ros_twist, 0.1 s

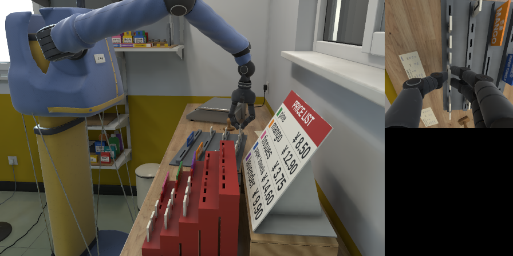R 815 39 143, -6 0 -100, -100 5 6, 0, tips 0 -11 176, 15 11 178, -15 11 177. Base. Camera 951 -1420 586, -24 92 -30, 97 24 -1

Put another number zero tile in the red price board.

twist: {linear: {x: 0.063, y: -0.204, z: 0.058}, angular: {x: 0.01, y: -0.02, z: -0.68}}
gripper: {position: 0.000}
thumb: {thumb_x: 0.000, thumb_y: 0.000, thumb_z: 0.000}
index: {index_x: 0.000, index_y: 0.000, index_z: 0.000}
middle: {middle_x: 0.000, middle_y: 0.000, middle_z: 0.000}
cmd_vel: {linear: {x: 0.000, y: 0.000}, angular: {z: 0.00}}
